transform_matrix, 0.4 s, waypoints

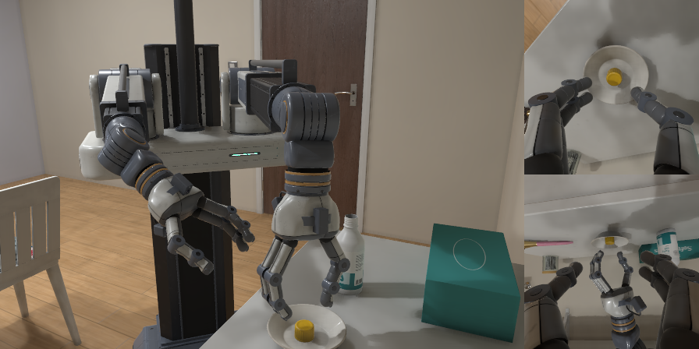R 650 -37 102, 63 56 -53, -65 76 2, 77, tips 0 -49 146, 12 46 147, -12 46 147. L 757 49 65, 14 -6 -99, -13 99 -8, 51, tips 0 35 146, 12 -34 147, -12 -34 147. Camera 1213 -144 377, -92 27 -27, 29 96 -1
right matrix: -0.414 -0.654 0.633 0.650 -0.337 0.756 0.561 -0.037 -0.846 0.019 -0.533 0.102; gripper: 0.077; thumb: 0.000 -0.049 0.146; index: 0.012 0.046 0.147; middle: -0.012 0.046 0.147
left matrix: -0.983 -0.126 0.136 0.757 -0.135 0.989 -0.061 0.049 -0.127 -0.078 -0.989 0.065; gripper: 0.051; thumb: 0.000 0.035 0.146; index: 0.012 -0.034 0.147; middle: -0.012 -0.034 0.147

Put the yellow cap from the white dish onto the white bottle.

right matrix: -0.400 -0.660 0.636 0.650 -0.349 0.751 0.560 -0.037 -0.848 0.002 -0.530 0.101; gripper: 0.068; thumb: 0.000 -0.042 0.146; index: 0.012 0.040 0.147; middle: -0.012 0.040 0.147
left matrix: -0.990 -0.072 0.120 0.757 -0.075 0.997 -0.026 0.049 -0.117 -0.035 -0.992 0.057; gripper: 0.031; thumb: 0.000 0.020 0.143; index: 0.012 -0.022 0.145; middle: -0.012 -0.022 0.145
